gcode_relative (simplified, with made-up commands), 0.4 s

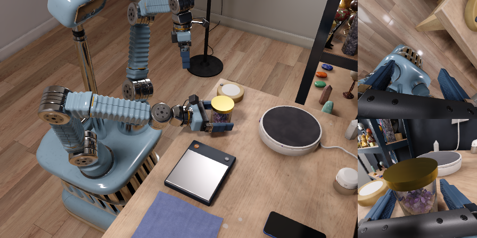R 560 -14 924, 76 62 -18, 63 -78 0, 94. L 310 191 944, 14 -11 -98, 51 -84 17, 94. Camera 804 -837 1743, -32 63 -70, 89 46 1

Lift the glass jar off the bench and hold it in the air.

T1 G91 G1 X-0.4 Y-0.3 Z0.5 A0.1 B-0.2 C0.0 S94.0
T2 G91 G1 X0.0 Y-0.1 Z0.0
